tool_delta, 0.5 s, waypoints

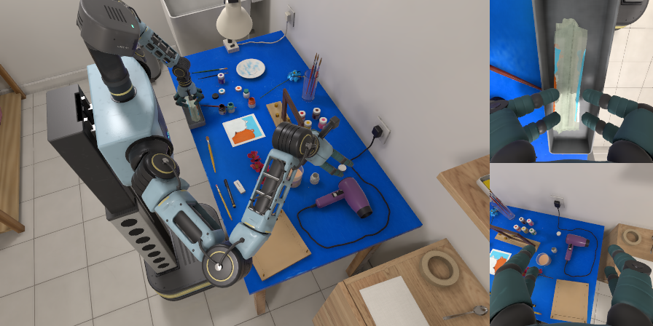R 191 744 528, 52 77 37, 57 1 -82, 104, tips 19 -60 132, 19 61 131, -19 61 132, -19 -61 132. L -314 1161 1134, 0 100 -1, -94 0 -34, 27, tips 19 21 110, 19 -22 110, -19 -22 110, -19 22 110. Base. Camera 1185, -4 83 56, 100 5 0

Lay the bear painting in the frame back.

R500500500500500500459t500523488i500477489m500478489r500521491 L543476470506515470485t500493499i500509499m500509499r500493498 B500500500
